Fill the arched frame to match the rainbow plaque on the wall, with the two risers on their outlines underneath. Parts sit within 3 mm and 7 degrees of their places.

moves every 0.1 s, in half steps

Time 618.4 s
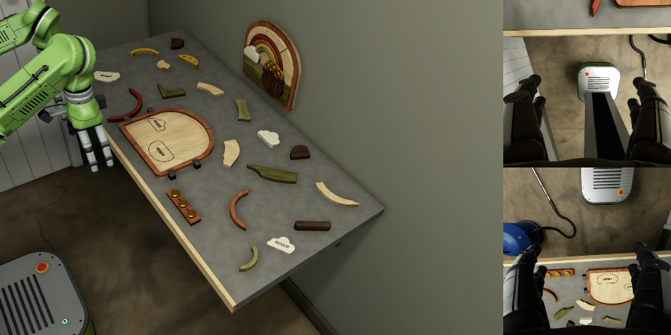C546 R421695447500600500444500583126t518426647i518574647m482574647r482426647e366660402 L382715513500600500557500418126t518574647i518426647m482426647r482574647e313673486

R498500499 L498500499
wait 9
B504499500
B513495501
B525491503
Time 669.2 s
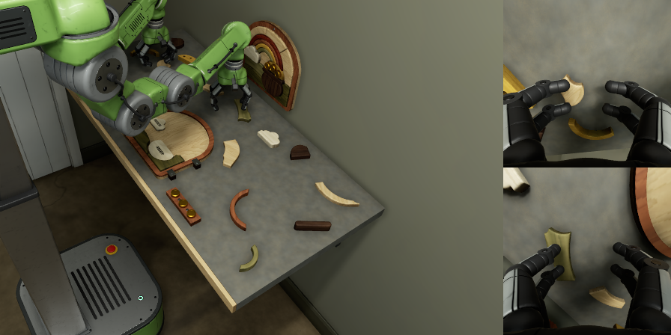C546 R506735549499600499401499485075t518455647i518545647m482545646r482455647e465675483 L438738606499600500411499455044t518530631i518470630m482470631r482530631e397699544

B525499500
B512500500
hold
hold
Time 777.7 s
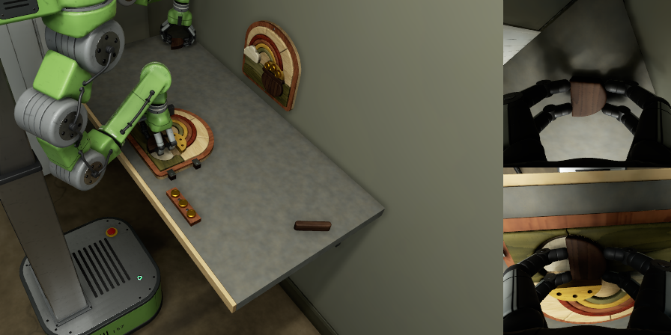C546 R451741501496600506442493581043t518470632i518528630m482528630r482471630e417697432 L449745652489599499599511508042t519530632i518472630m482472630r482529631e412664592

Lt500497499i500505499m500508498r500491496
Li500506499m500509498r500490496
Lt499496499i500507499m500510497r500489496
R498500499498500499500 L499500497499500496500t500498499i500504499m500506498r500493498
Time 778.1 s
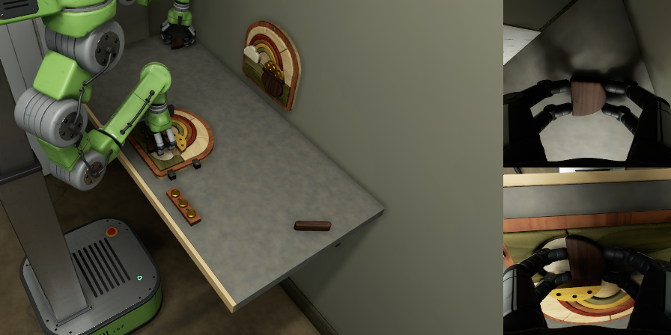C546 R451741501496600506442493581043t518470632i518528630m482528630r482471630e417697432 L449745652489599499599511508042t519530632i518472630m482472630r482529631e413664592

R498500499491500495500 L497500497502500484500t500499500i500501500m500501500r500499500
R498500499490500492500 L493502495503500480500t500501500i500499500m500499500r500501500
R498500499493500495500 L493502495502500488500t500502500i500498500m500498500r500502500
L495504496499500496500t500503500i500497500m500497500r500503500
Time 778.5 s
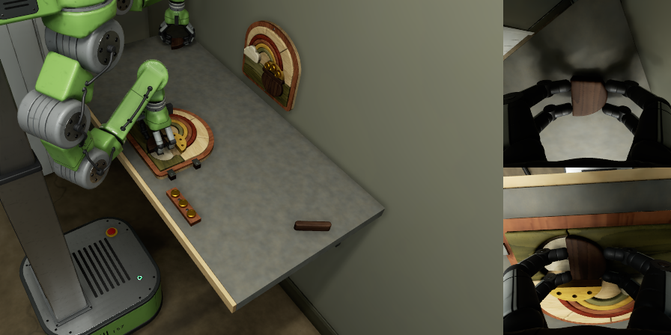C546 R451742501500600500442500581043t518470632i518528630m482528630r482471630e420697433 L449745652499600500600501508044t519531632i518471630m482472629r482530631e407671588

R499500497500500500500 L498502499t500503501i500497501m500497501r500503501
R499498497 Lt500504502i500496503m500496504r500504504
Lt500502501r500503503
Li500497503m500497503
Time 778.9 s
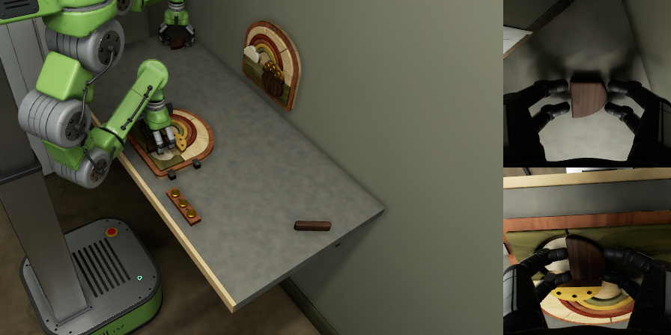C546 R451741501500600500442500581043t518470632i518528630m482528630r482471630e420697433 L449746652500600500600500508051t519534634i518468632m482468632r482534633e407671588

hold
L499496496
R499500497 L500496494
hold
Rt500506497i500490496
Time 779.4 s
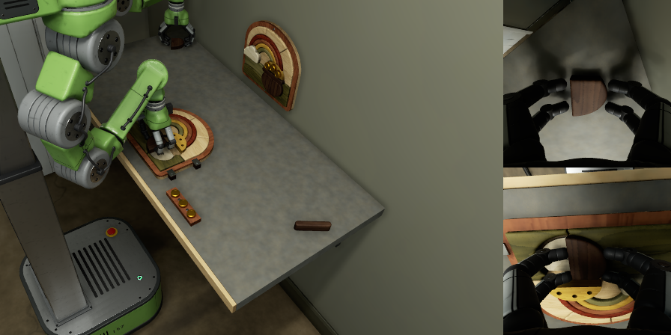C546 R451741501500600500442500581043t518470632i518528630m482528630r482471630e420697433 L449745652500600500600500508053t519534634i518465634m482466634r482535634e407671588

hold
hold
hold
hold
Lt500496498i500503497m500503497r500497497
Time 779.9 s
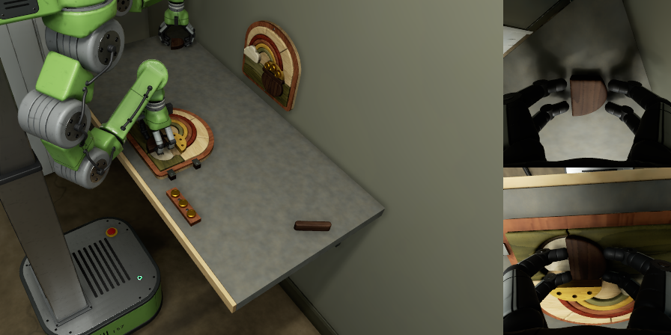C546 R451742501500600500442500581042t518470631i518528630m482528630r482471630e420697433 L449745652500600500600500508053t519534634i518465634m482466634r482535634e407671588

Lt500493497i500505497m500505497r500495497
Lt500495497i500505497r500495497
Li500504499m500504499r500496499
Lt500504502i500499500m500501500r500496500
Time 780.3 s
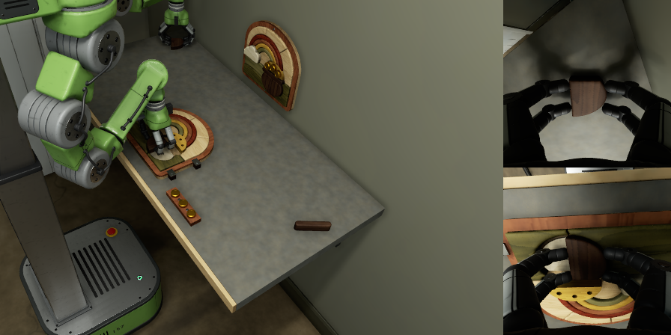C546 R451742501500600500442500581042t518470631i518528630m482528630r482471630e420697433 L449745652500600500600500508045t519530631i518469631m482470631r482530631e407671588

Lr500495500
Lt500501501i500503499m500502499r500498499
Lt500496498i500508497m500507497r500494497
Lt500492498i500513496m500512496r500491496
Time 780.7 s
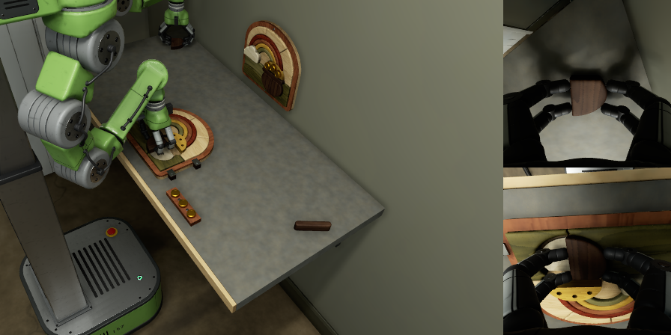C546 R451742501500600500442500581042t518470631i518528630m482528630r482471630e420697433 L449745652500600500600500508044t519531632i518471630m482472630r482528631e407671588

Lt500493498i500512496m500512496r500489496
Li500510497m500510497
Li500509497
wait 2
Lt500497499i500504499m500505499r500494498
L499498497t500501500i500501500m500501500r500499500
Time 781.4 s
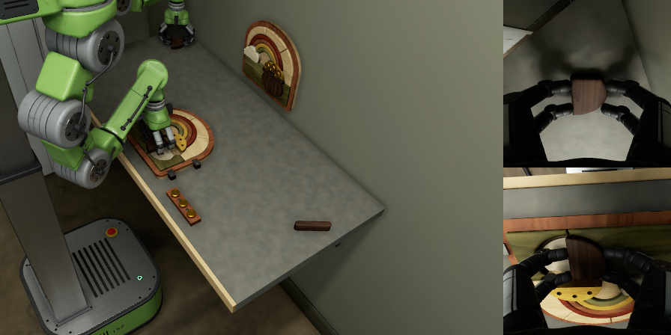C546 R451742501500600500442500581042t518470631i518528630m482528630r482471630e420697433 L449745652500600500600500508042t519531632i518473630m482473630r482528631e407671588

Li500499500m500499500r500501500
L500500500500498500500t500502503i500498500m500498500r500502500
Lt500500501i500501500m500501500r500500499
Lt500499500i500501500m500501500r500499500
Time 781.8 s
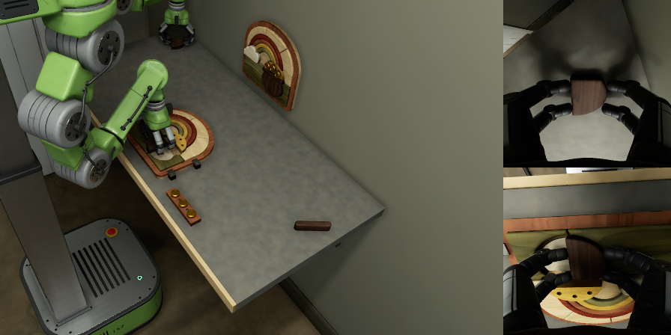C546 R451741501500600500442500581042t518470631i518528630m482528630r482471630e420697433 L449745652499600500600501509045t519533634i518472630m482472630r482529631e407670588

Lt500497497r500499500
Lt499500498i500499501m500499501
Lt499498498i500504500m500504500r500495499
Lt500497499i500505499m500505499r500494498
Lt500497499i500506499
hold
Lm500505499
Lr500494498
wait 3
L499496497
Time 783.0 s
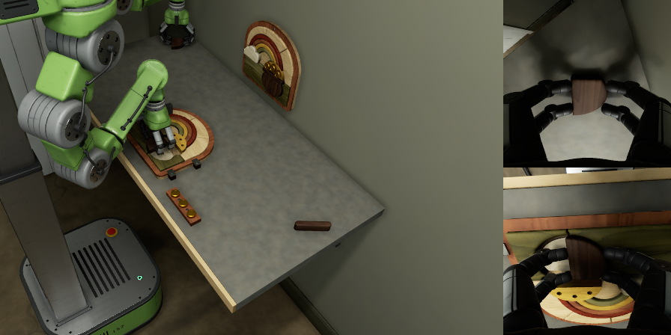C546 R451742501500600500442500581042t518470631i518528630m482528630r482471630e420697433 L449745652499600500600501509042t518531632i518473630m482473630r482529631e407670588

L499494497
L499492497
L498488499t500497499i500506497m500507497r500493497
L499486497t500496499i500507497r500492497
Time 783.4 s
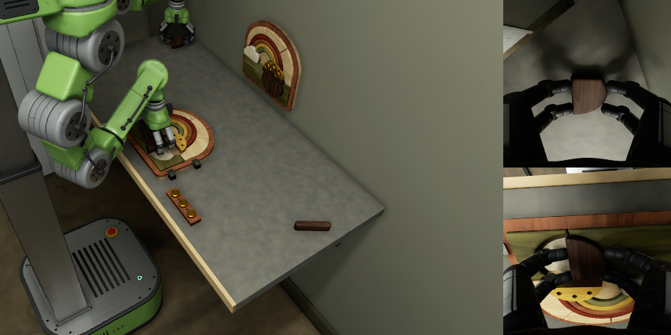C546 R451742501500600500442500581042t518470631i518528630m482528630r482471630e420697433 L449743652500600500600500509042t518532632i518473630m482473630r482528631e407670588

L499490497t500495499i500508496m500508496r500491496
Li500509496m500509496r500490496
Lt500494499i500510496m500510496r500489495
Lr500488495
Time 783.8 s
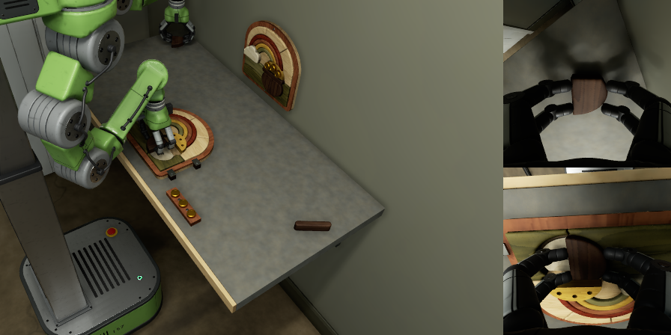C546 R451742501500600500442500581042t518470631i518528630m482528630r482471630e420697433 L449743652500600500600500509042t518532632i518473630m482473630r482528631e407670588

hold
L499502497
L499508497
L499508497
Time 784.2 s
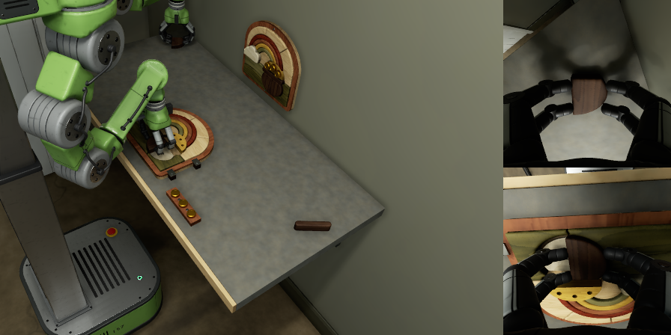C546 R451741501500600500442500581042t518470631i518528630m482528630r482471630e420697433 L449744652500600500600501509042t518531632i518473630m482473630r482528631e407670588

L499504497t500495499i500508497m500508497r500491496
Rt500505499i500489495r500510498 Lt500498500i500503499m500503499r500497499
Lt500501501i500499500m500499500r500501500
Lt500502502
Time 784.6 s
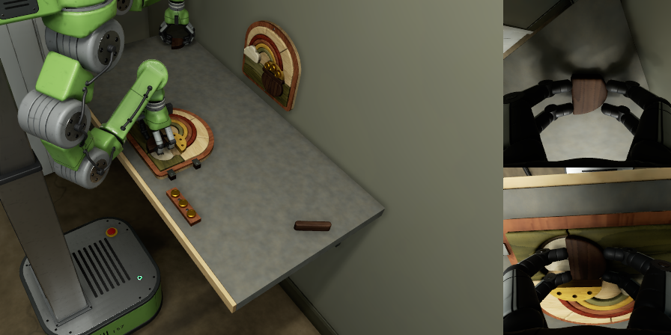C546 R451741501500600500442500581043t518470632i518528630m482528630r482471630e420697433 L449745652500600500600500509043t518532633i518473630m482473630r482529631e407671588

Lt500502502i500497500m500497500r500503500
Lt500503504i500497500m500497500r500503500
Lt500501503i500497500m500497500r500503501
Lt500501502i500496502m500496502r500504503
Lt500499498i500495504m500496504
hold
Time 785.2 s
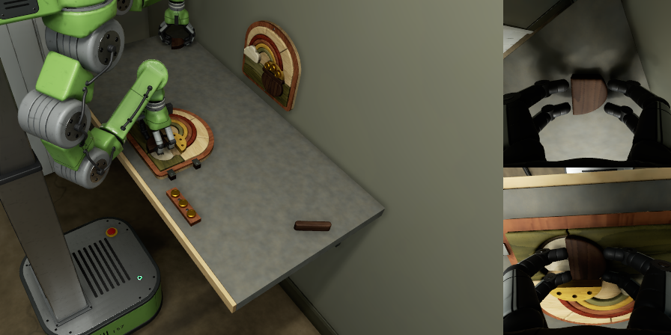C546 R451741501500600500442500581043t518470632i518528630m482528630r482471631e420697433 L449745652500600500600500509051t519535636i518468632m482468631r482534633e407671588

L499498497m500498502
L499500497m500499501
L499502497t500497497i500503497m500502497r500497497
L499502497t500498497i500503499m500502499r500497499
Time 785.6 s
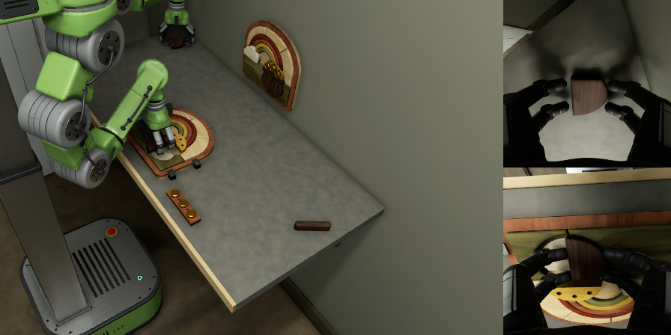C546 R451741501500600500442500581043t518470632i518528630m482528630r482471631e420697433 L449745652500600500600500509051t519533634i518466633m482467633r482534633e407671588

Lt500496497i500507499m500506499r500493499
Lt500500499i500501500m500500499r500499500
Lt500499500i500504498m500504498r500496498
Lt500496500i500507497m500507497r500493497
